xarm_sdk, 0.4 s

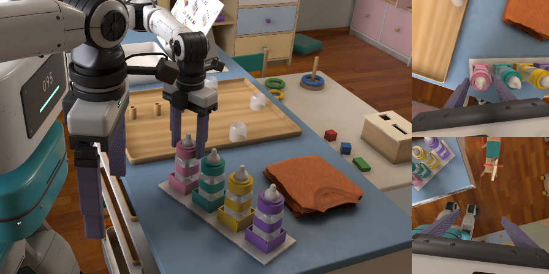R 301 -219 323, 0 0 -100, 0 -100 0, 128. L 381 238 123, 0 0 -100, 81 -58 0, 66. Base. Camera 452 -757 760, -2 85 -52, 100 6 5
right.set_servo_cartesian([301.4, -218.8, 322.9, -179.9, 0.0, 0.0])
right.set_gripper_position(850)
left.set_servo_cartesian([381.3, 238.2, 123.1, 179.9, 0.1, 54.3])
left.set_gripper_position(438)
base.move(0.0, 0.0, 0.0)

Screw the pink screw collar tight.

left.set_servo_cartesian([381.3, 238.2, 123.1, 179.9, 0.1, 53.7])
left.set_gripper_position(298)
base.move(0.1, 0.0, 0.0)
